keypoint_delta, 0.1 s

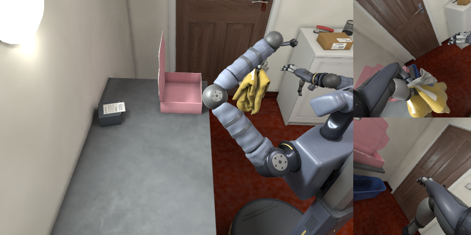R 623 904 1189, -27 88 39, -50 -47 72, 96, tips 15 -37 106, 22 130 107, 4 130 108, -13 131 105, -30 123 86. L 374 716 1053, 0 100 0, 14 0 -99, 2, tips 15 -33 125, 21 -50 125, 3 -51 127, -13 -47 122, -28 -49 109. Base. Camera 1879, 1 70 71, 100 -1 0

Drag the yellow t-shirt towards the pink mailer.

R499499499498498504502502497t500500500i500500501m501500500r500499500l499502497 L500500500499499504500499495t503475491i499512495m502507496r500500500l500499500 B500500567
